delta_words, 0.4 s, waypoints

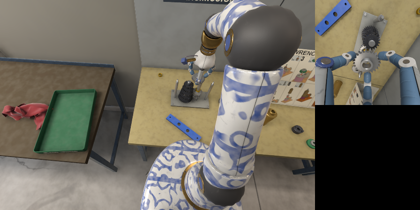R 193 558 485, -1 100 0, 28 1 96, 55, tips 0 -36 146, 30 17 146, -31 18 146. Base. Camera 1453, 0 86 51, 100 0 0

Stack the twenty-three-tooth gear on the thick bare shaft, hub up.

R right 20 down 14 away 1 close 14t500518495i478487490m522487491 B500500500
